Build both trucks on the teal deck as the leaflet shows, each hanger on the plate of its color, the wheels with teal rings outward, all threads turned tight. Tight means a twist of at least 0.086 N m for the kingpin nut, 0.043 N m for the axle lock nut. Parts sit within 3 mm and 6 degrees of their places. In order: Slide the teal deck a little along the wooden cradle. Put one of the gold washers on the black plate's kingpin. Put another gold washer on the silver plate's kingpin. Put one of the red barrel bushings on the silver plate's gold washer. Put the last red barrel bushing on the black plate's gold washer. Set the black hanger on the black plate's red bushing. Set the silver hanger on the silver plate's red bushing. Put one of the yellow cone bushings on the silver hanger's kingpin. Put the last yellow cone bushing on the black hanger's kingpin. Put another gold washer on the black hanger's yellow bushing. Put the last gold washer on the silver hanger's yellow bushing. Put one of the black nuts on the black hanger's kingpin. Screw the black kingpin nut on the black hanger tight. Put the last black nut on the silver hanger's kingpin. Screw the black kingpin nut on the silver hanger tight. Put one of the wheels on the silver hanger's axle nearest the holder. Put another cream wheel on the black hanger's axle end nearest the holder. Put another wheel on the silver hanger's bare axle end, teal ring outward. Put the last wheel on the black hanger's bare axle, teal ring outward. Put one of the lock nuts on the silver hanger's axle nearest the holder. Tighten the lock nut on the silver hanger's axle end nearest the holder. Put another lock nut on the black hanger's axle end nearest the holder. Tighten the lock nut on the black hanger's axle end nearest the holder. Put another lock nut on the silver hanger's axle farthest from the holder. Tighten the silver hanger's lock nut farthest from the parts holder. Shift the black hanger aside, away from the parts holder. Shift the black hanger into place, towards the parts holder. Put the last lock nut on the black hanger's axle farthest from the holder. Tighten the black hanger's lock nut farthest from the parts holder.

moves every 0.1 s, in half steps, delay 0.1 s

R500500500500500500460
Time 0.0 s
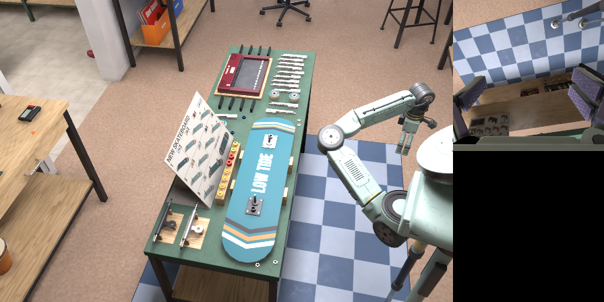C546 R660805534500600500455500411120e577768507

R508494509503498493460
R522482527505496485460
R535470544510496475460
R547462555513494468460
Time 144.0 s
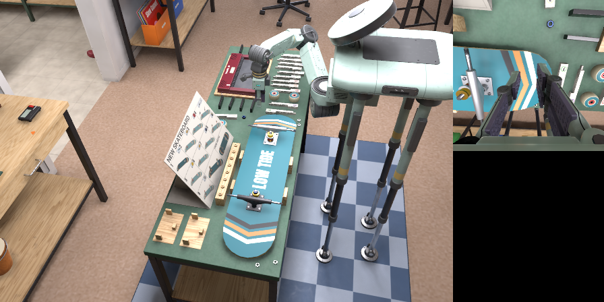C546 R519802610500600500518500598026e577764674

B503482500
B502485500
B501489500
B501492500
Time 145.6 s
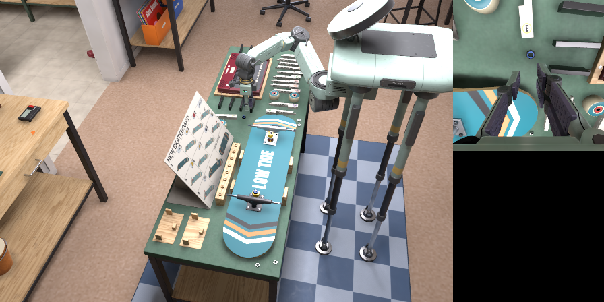C546 R504822624501600500519500598026e570772686

R479526508
R492510503
hold
hold
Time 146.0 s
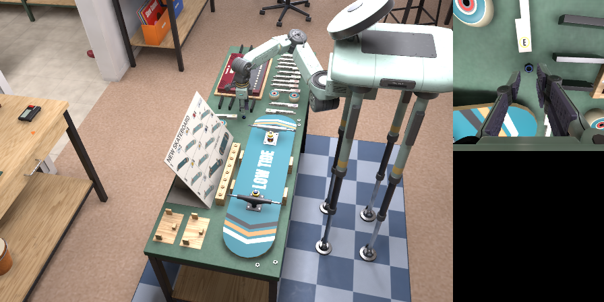C546 R500827626500600500519500598026e567775686

R498520501500502500500
R499540503
R501550502500502500500
R501544502
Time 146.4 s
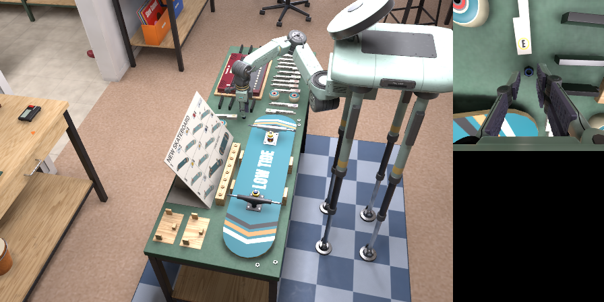C546 R500832626500600500520500598026e567777686

R502528499
hold
hold
R500498500501500502474
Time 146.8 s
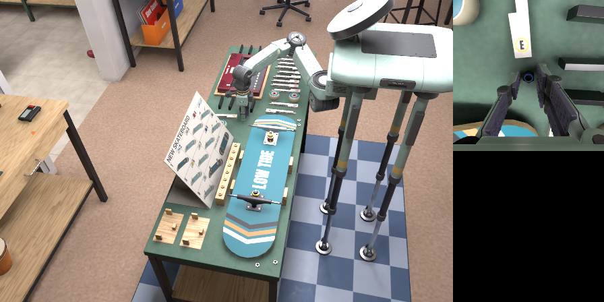C546 R500837626500600500520500598026e567780687

hold
hold
hold
hold
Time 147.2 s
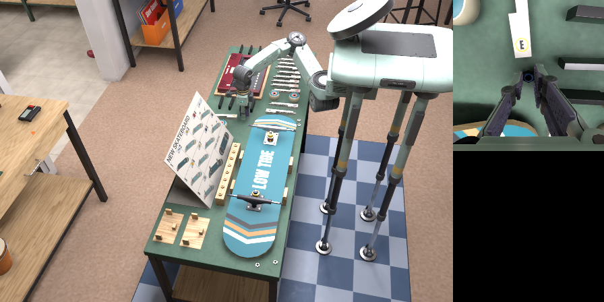C546 R500837626499600500520500598017e568780687

hold
hold
hold
R500480500
R499458498
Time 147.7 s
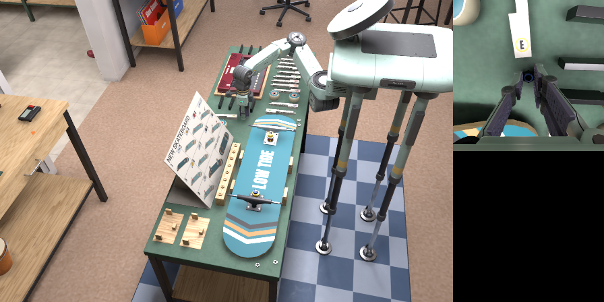C546 R500837626499600500520500598016e568780687

R503440493502496499500e494480494
R506432484501492497500e490474492
R516430462499482498500
R526428441500470500500
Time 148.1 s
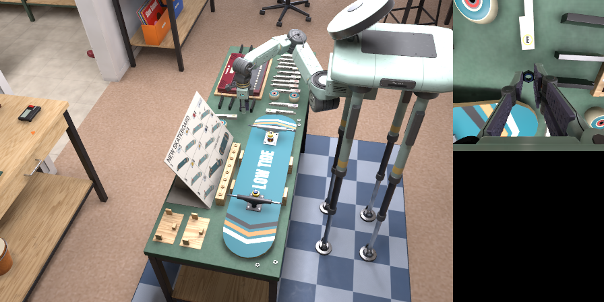C546 R501824624500600500516500599016e567775686

R534428426500464500500
R535428421499462498500
R534432419499462498500
R533440422499462498500
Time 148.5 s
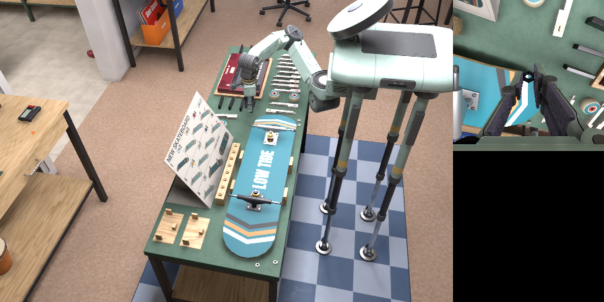C546 R508809608499600500490499600016e561767681

R536452418499462498500
R538466414499462498500
R539484409500462500500
R542498405500462500500
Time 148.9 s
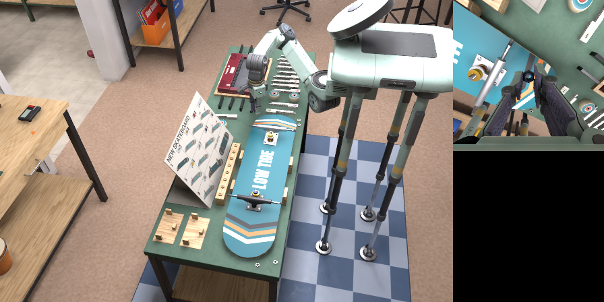C546 R516800591499600501464499593016e551760674

R542512405499462498500
R542518405499464498500e429490436
R536518415499468498500e418516438
R529516434499468498500e424528444
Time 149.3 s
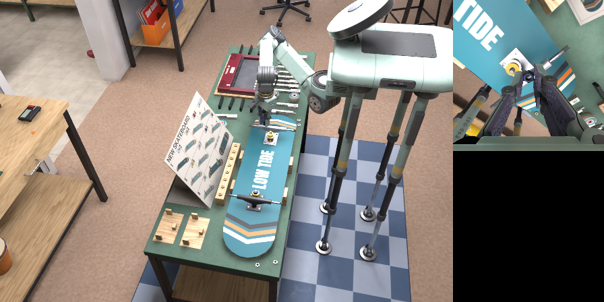C546 R524802572499600501441499580016e537755661

R515510464499440498500e443540465
R504504488500406500500e458546482
R499500498498388501500e464554487
R498500501500386500500e480530491
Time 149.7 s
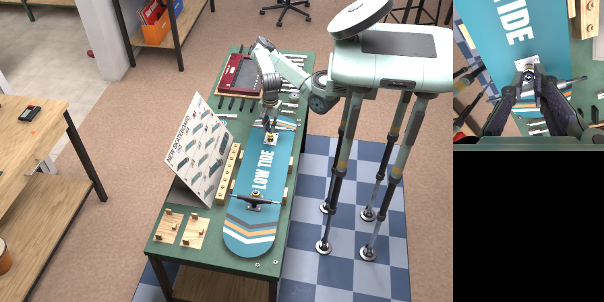C546 R527804565499600501409499542016e524763653

R500500500502384499500e490514495
R500500500502386499500e499500498
R500500500500386500500e500500500
R500500500500384500500e501498502
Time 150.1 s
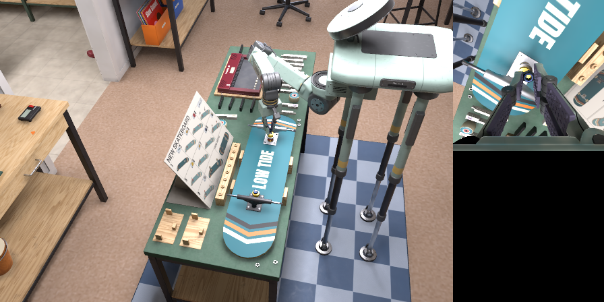C546 R527804565500600501408500461016e522767651

R500500500500384500500e500500500
R500500500502382499500e503494501
R500500500502384499500e500500500
R500500500502386499500e496506498
